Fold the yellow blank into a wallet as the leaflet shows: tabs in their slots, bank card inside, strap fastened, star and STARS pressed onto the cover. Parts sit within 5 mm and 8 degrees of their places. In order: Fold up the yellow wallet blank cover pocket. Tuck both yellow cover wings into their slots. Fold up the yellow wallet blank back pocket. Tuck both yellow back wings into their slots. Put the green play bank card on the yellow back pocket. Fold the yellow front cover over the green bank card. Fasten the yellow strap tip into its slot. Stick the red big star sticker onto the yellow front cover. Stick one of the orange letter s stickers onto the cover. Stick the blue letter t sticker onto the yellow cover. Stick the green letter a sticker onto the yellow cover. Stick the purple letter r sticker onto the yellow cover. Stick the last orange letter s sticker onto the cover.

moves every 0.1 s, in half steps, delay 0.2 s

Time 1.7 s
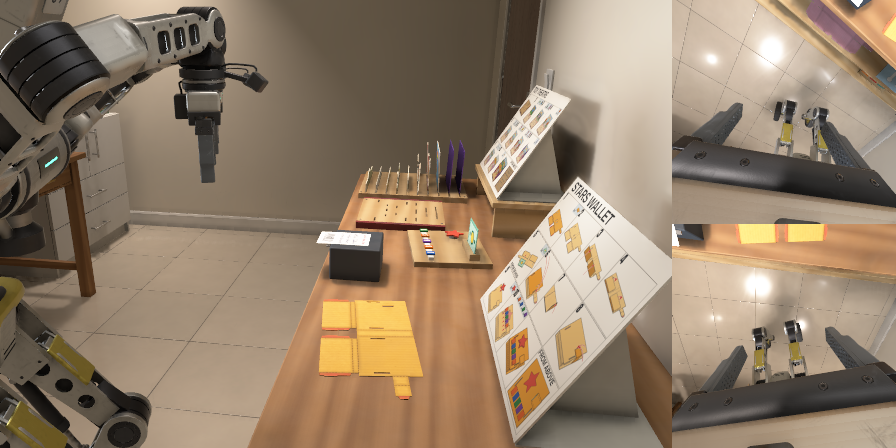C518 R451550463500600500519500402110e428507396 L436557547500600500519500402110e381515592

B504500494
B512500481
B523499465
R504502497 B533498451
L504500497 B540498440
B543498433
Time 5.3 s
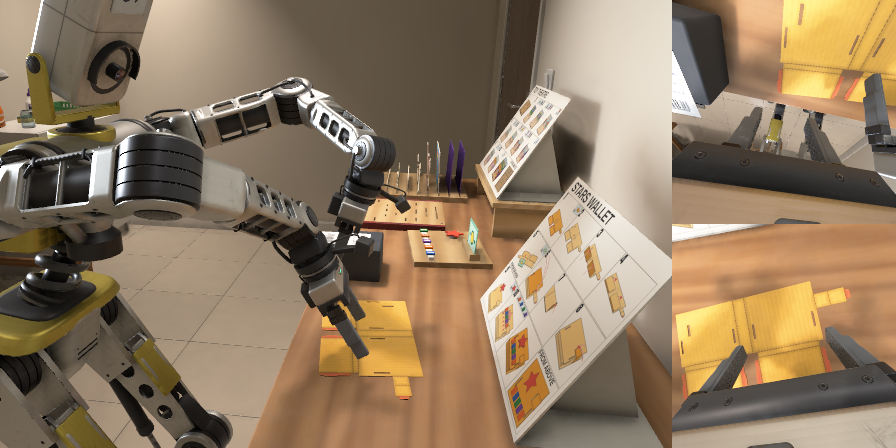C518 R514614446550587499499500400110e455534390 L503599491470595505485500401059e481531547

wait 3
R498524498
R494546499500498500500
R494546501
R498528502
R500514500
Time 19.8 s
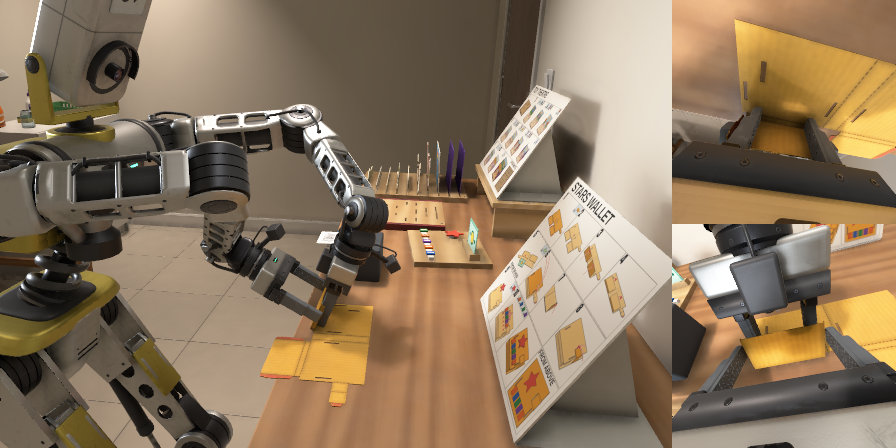C518 R498615477586550490488500401110e462544427 L497622478464593505488500401060e486544534

hold
R504502499500500502490
hold
hold
hold
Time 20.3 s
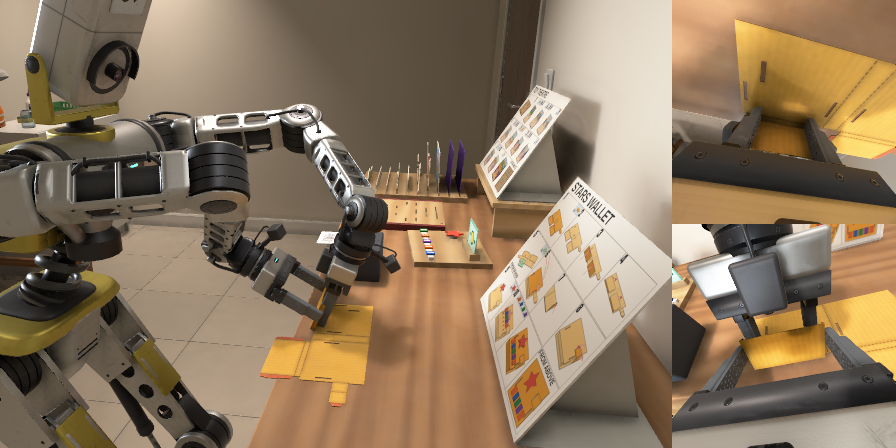C518 R498615477586550490488500401104e462544427 L497622478465593505488500401060e486544534

R500500500500500500494
R498498500
R496498501
hold
hold
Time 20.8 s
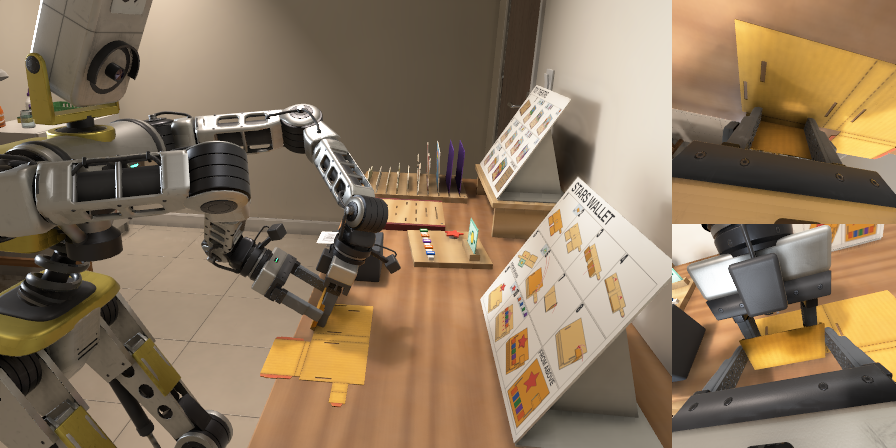C518 R498615477586550490488500401104e462544427 L497622478464593505488500401060e486544534

hold
R498500502500500500508 L502506500
R500500502 L510494498498500500460
L536482498496498501460
R500502500 L559476500492494503460
L559484510474486515469
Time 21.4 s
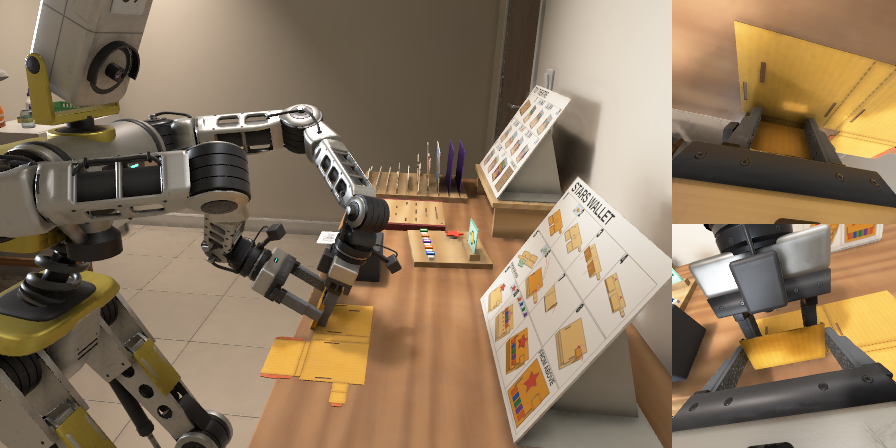C518 R498615477586550489488500401104e462544427 L498621477464593504488499401046e486544534

L548494522456476526500
L546500533448470531500
L546500531448470529500
L534506523459478523500
L523512516474486515500
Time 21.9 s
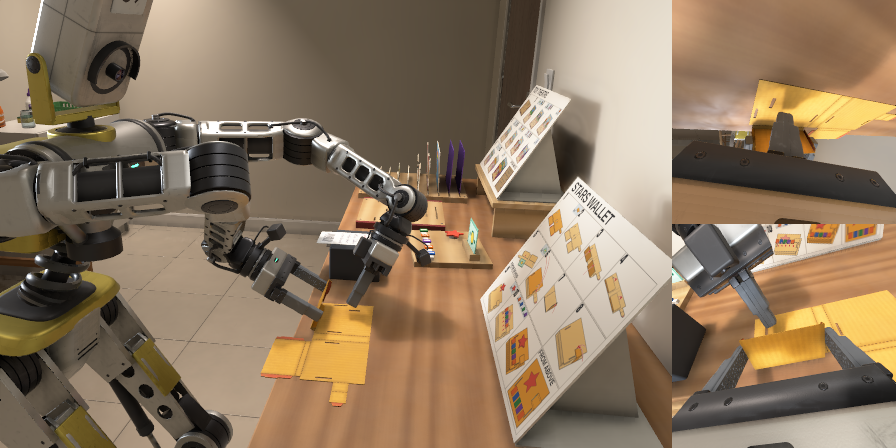C518 R498615477586550490488500401104e462544427 L513618482449579466510467406000e484557542

L511520506487492506500
L502526500
L500518498
L500514498
hold
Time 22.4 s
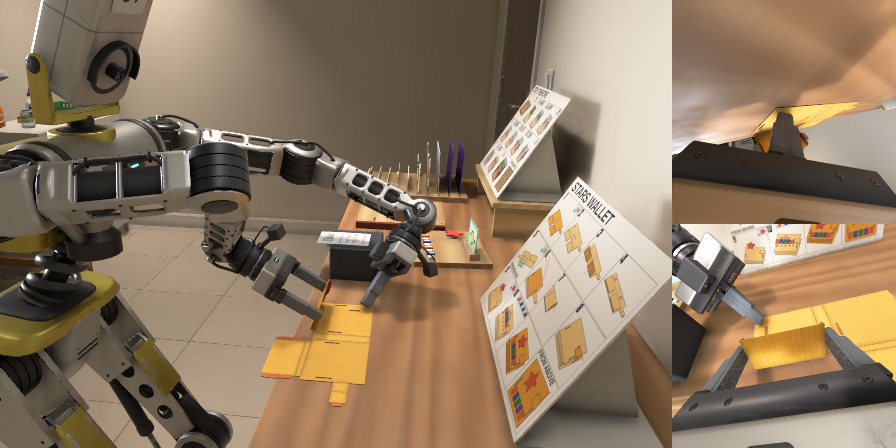C518 R498615477586549489488499401104e462544427 L517621485447566448523452415000e484564541

hold
hold
R502500500
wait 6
R506504499503500516500
R510506498505500532500
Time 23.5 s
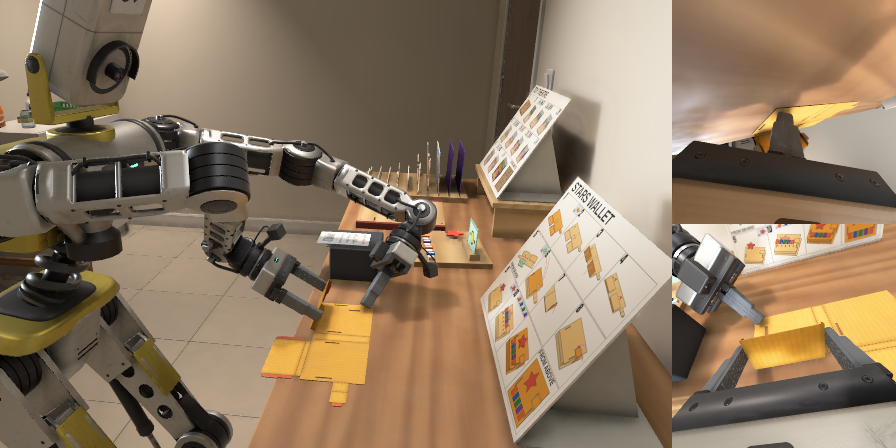C518 R498615477586550489488499401104e462544427 L517621485446566448523452415000e484564541

R512506498504500536500
R512508498504502534500
R512508498506502534500
R512508498506502535500
R512508498504502536500
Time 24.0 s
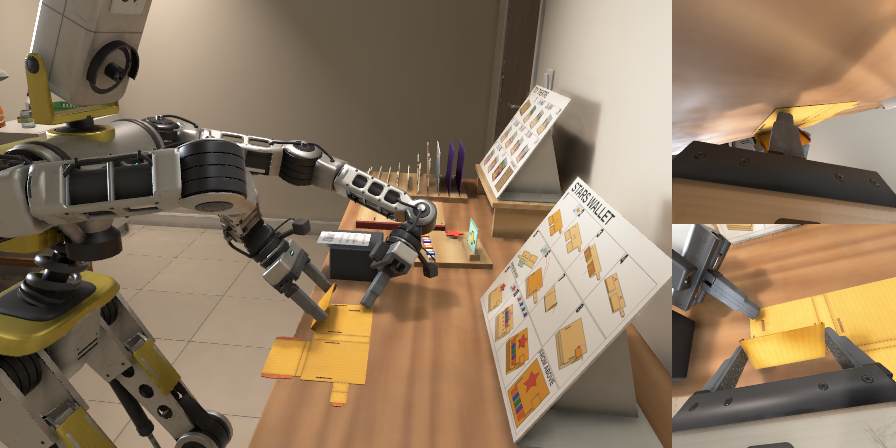C518 R500617477566575492489500401104e463541418 L517621485446566448523452415000e484564541

R512508498504502536500
R512510498506502534500
R510510498504502534500
R510510498504502536500
R510512498504502536500
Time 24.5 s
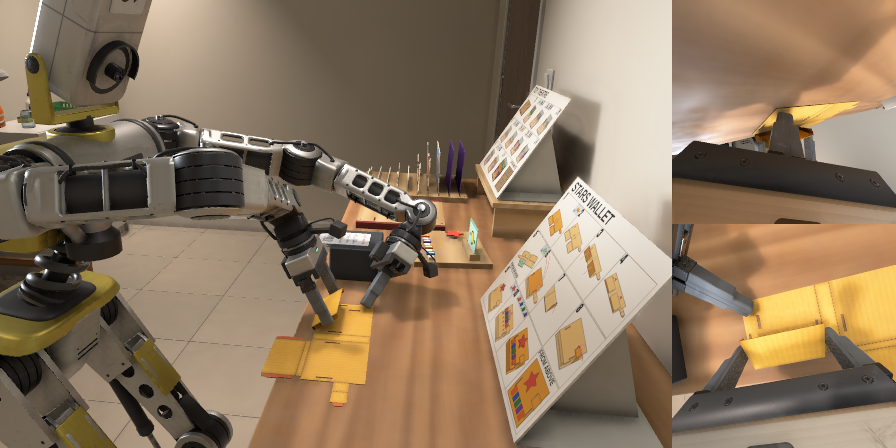C518 R502619477537593495489500401104e463543414 L517621485446566448523452415000e484564541

R510512498504502534500
R508512499503502532500
R506508499503502520500
hold
hold
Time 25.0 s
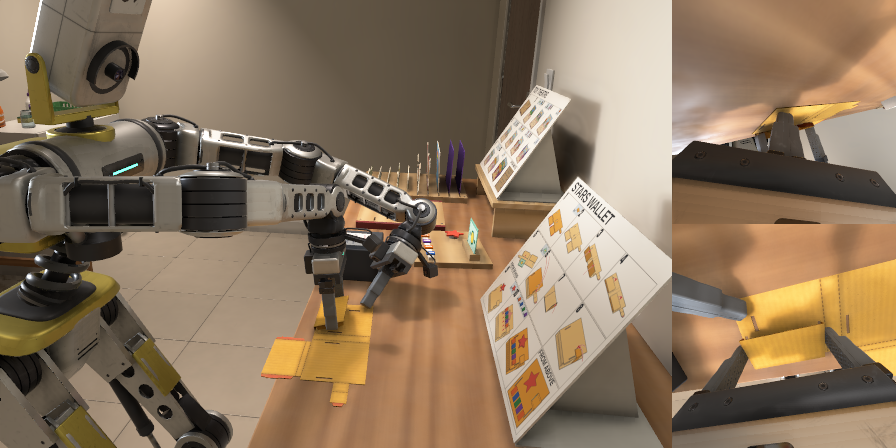C518 R504621477508600499488500401104e463550417 L517621485446566448523452415000e484564541

hold
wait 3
R504504499501500506508
R504506499502500512500
R502508500503502516500
R502508500503502516500
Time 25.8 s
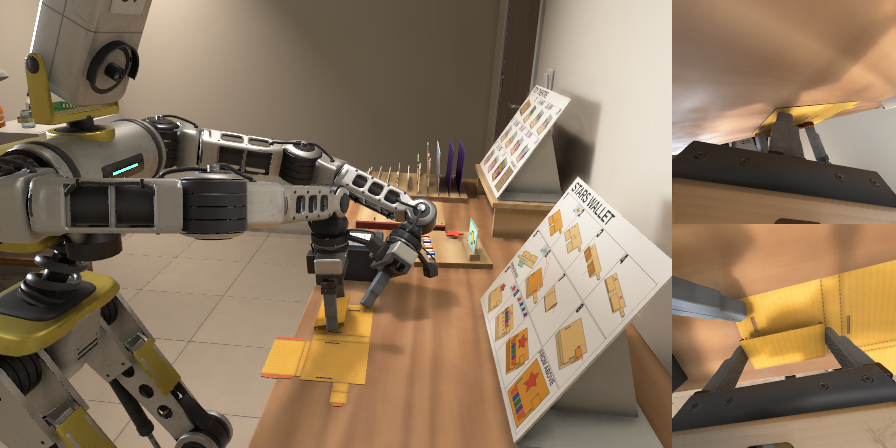C518 R504621477505600500489500401104e463551418 L517621485446566448523452415000e484564541

R502508500501502518500
R502508500501502518500
R502508500503502516500
R500506500502500512500
R500506500502500510500
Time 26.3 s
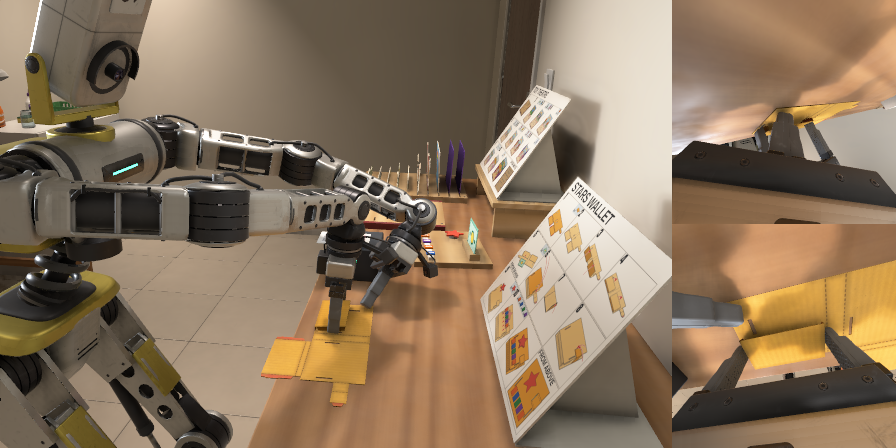C518 R504623477488599502488500401104e463556423 L517621485446566448523452415000e484564541

R500506500502500510500
hold
R500506500501500504500
hold
hold
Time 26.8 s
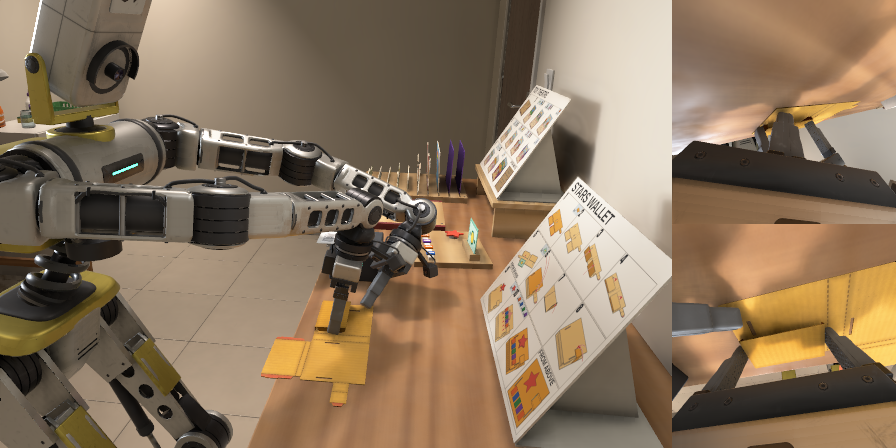C518 R504623477481598502488500401104e462557427 L517621485446566448523452415000e484564541

hold
hold
R502502500
hold
hold
hold
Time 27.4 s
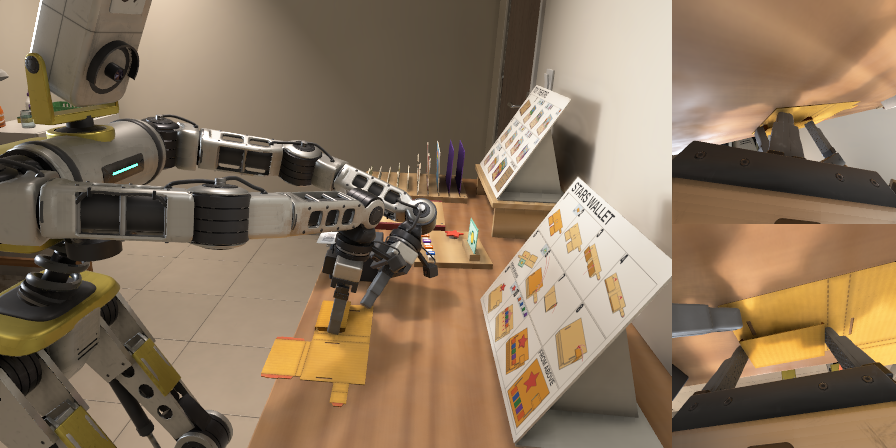C518 R504623477480598502488500401104e462557427 L517621485446566448523452415000e484564541

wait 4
R502502500500500500510
hold
hold
R500502500500500502497
hold
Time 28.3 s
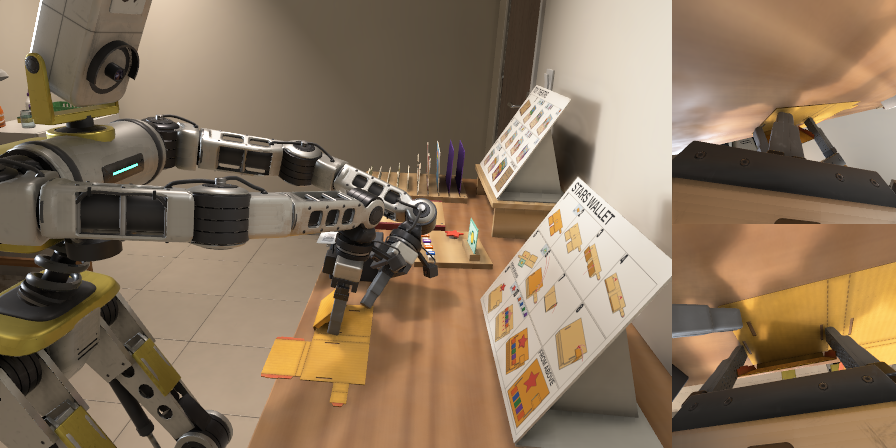C518 R504623477481598502488500401110e462557427 L517621485446566448523452415000e484564541

R500502500500500500500
R500502500500500500497
hold
R502502500
hold
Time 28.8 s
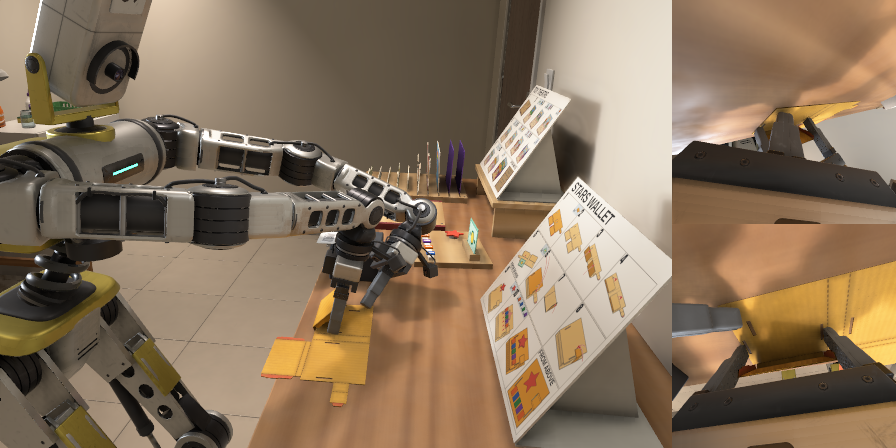C518 R504623477480598502488500401105e462557427 L517621485446566448523452415000e484564541

hold
R502496500
R500488500500500498505
R502464500501500494500
R504442499500500486500
R506428499496500466500
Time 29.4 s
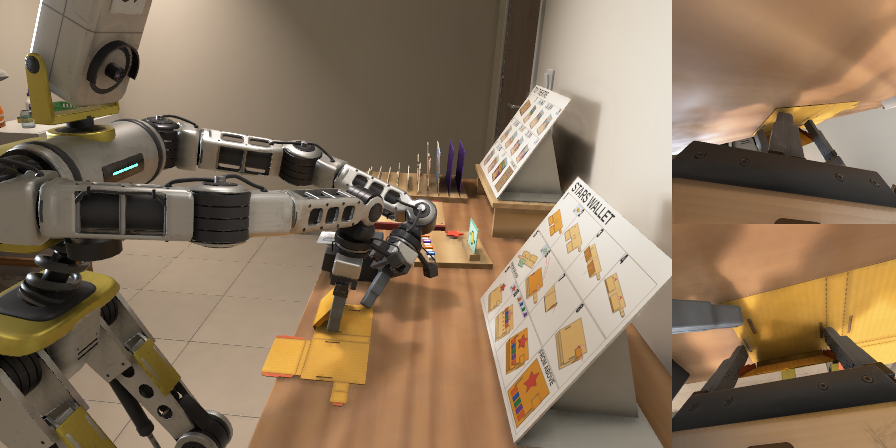C518 R504619477483598502488500401110e463554425 L517621485446566448523452415000e484564541

R506424499493500448500
R490446500492502442500
R468476503492500442500
R450494506492500441500
R441500508492500439500
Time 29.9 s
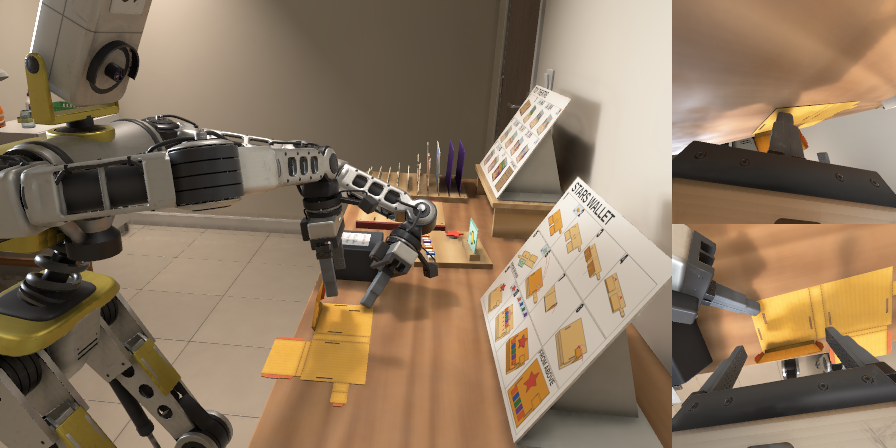C518 R501603477528596496488500401110e461536413 L517621485446566448523452415000e484564541

R442512508493500434500
R456528505493500432500
R474538502493500436500e506538582
R486542502495500444500e511574565
R492532503498500462500e507574543
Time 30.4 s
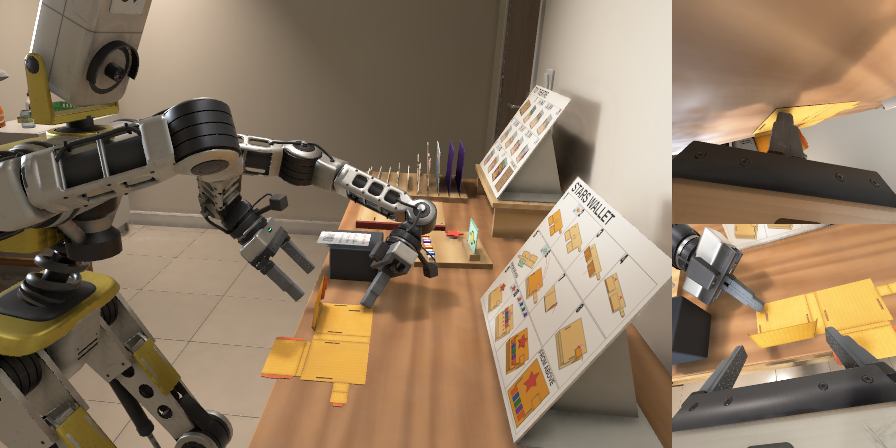C518 R489608478578562490488499401110e460532427 L517621485446566448523452415000e484564541

R498514502499500482500e503538518
R502504500
hold
hold
hold
hold
